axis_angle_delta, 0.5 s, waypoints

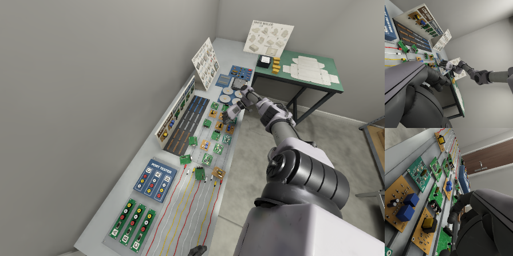R 310 -648 59, 56 12 -82, -3 99 12, 25, tips 16 19 108, 23 74 109, 5 43 75, -11 40 66, -27 38 60. L 65 53 235, -60 -77 22, -75 64 19, 96, tips 15 12 123, 26 -105 124, 5 -106 125, -16 -106 122, -40 -102 103. Base. Head -57 57. Camera 198 -59 805, 29 -45 -84, -84 -54 0

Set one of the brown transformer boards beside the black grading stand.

right position: 0.4 2.7 -1.4; gripper: 1.3; thumb: 0.0 1.1 -0.1; index: -0.1 -0.9 -0.2; middle: 0.0 0.0 -0.3; ring: 0.0 0.0 -0.3; little: 0.0 0.0 -0.2
left position: 0.0 0.0 0.0; thumb: 0.0 0.0 0.0
base: 0.0 0.0 0.0
head: -0.1 0.0
